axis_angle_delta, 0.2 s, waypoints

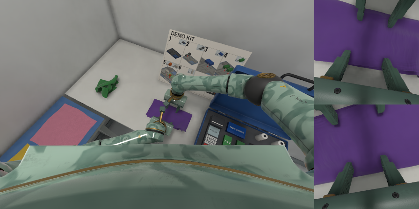R 402 -88 15, -15 7 -99, 46 89 0, 52. L 322 -44 18, 51 -25 -82, -46 -89 -1, 61. Base. Head 0 63. Camera 95 0 671, 45 0 -89, 0 -100 0

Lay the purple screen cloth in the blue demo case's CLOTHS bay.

right position: 0.4 0.0 -0.2; rotation: -0.06 -0.23 -0.97 0.7; gripper: 5.2
left position: 0.4 0.0 -0.2; rotation: 0.60 0.73 -0.34 0.4; gripper: 6.1
base: 0.0 0.0 0.0
head: -0.4 -0.4
